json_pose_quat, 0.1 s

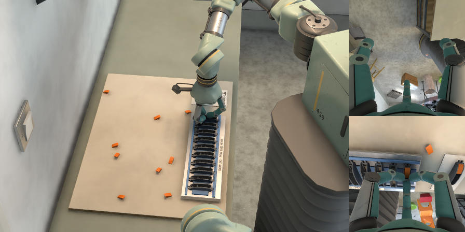R 260 -393 863, 0 1 -100, -77 -64 0, 9, tips 0 -14 133, 11 8 133, -10 5 132. L 523 292 1105, 0 0 -100, 0 -100 0, 142, tips 0 82 147, 71 -41 147, -71 -41 147. Base. Camera 722 750 2113, -21 -67 -71, -95 31 -1
{"right": {"position": [0.260, -0.393, 0.863], "rotation": [0.002, -0.905, 0.425, 0.001], "gripper": 0.009, "thumb": [0.000, -0.014, 0.133], "index": [0.011, 0.008, 0.133], "middle": [-0.010, 0.005, 0.132]}, "left": {"position": [0.523, 0.292, 1.105], "rotation": [0.000, -1.000, 0.000, 0.001], "gripper": 0.142, "thumb": [0.000, 0.082, 0.147], "index": [0.071, -0.041, 0.147], "middle": [-0.071, -0.041, 0.147]}, "base": [0.000, 0.000, 0.000]}

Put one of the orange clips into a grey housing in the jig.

{"right": {"position": [0.259, -0.393, 0.864], "gripper": 0.008, "thumb": [0.000, -0.012, 0.132], "index": [0.011, 0.007, 0.133], "middle": [-0.010, 0.006, 0.132]}, "left": {"position": [0.522, 0.292, 1.106], "rotation": [-0.001, -1.000, 0.000, 0.001]}}
